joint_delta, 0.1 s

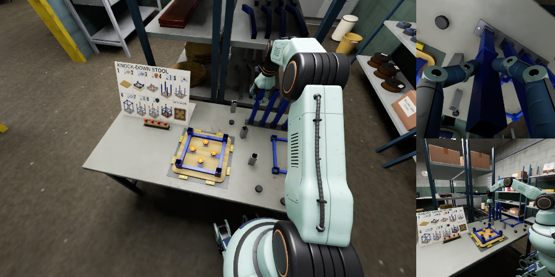R joints 18 49 58 3 66 95, 603 -204 208, 0 1 -100, -41 -91 0, 20, tips 0 -16 146, 16 8 146, -18 9 146. Torso joints 267. Base. Camera 42 195 783, 54 -12 -84, -21 -98 0

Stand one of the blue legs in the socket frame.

R501486498500515500485t500511495i483491491m517492491 B500500500
